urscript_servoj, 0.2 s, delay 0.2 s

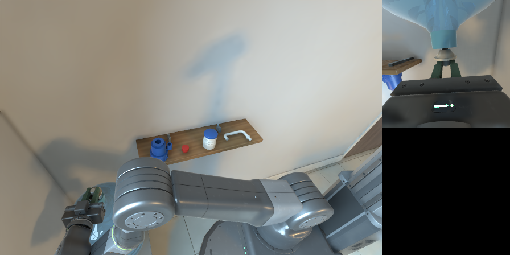R joints -8 74 70 -81 81 -36, 704 -136 808, 10 -97 -23, 99 11 0, 18. Torso joints 398. Base. Camera 402 235 1465, -8 -74 -67, -100 5 6
servoj([-0.1461, 1.2964, 1.2167, -1.4058, 1.4093, -0.6353])
rq_move(213)
set_torso([0.398])
set_base([0.000, 0.000, 0.0000])

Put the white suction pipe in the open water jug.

servoj([-0.1454, 1.3369, 1.1981, -1.4094, 1.4047, -0.6136])
rq_move(254)
